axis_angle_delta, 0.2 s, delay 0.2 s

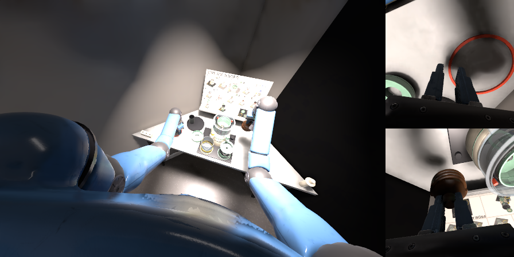R 648 -159 1090, 31 0 -95, 1 100 0, 21. L 578 303 853, 0 0 -100, 50 86 0, 24. Base. Camera 98 23 1715, 53 18 -83, 32 -95 0

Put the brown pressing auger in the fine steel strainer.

right position: -0.3 7.5 7.3; rotation: 0.32 -0.95 0.01 1.5; gripper: 0.0
left position: 0.0 0.0 0.0
base: 0.0 0.0 0.0
